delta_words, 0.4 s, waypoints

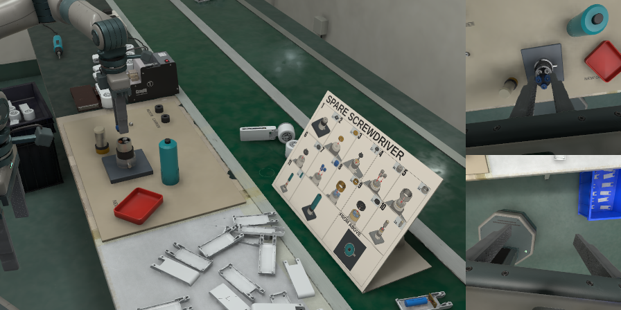R -386 660 714, 0 100 0, 19 0 -98, 128. L -297 748 1245, 0 100 0, 40 0 -92, 29. Base. Camera 897, 0 56 83, 100 0 0

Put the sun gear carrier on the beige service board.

R right 0 tipaway 0 L right 47 down 11 away 155 close 4 B500500500
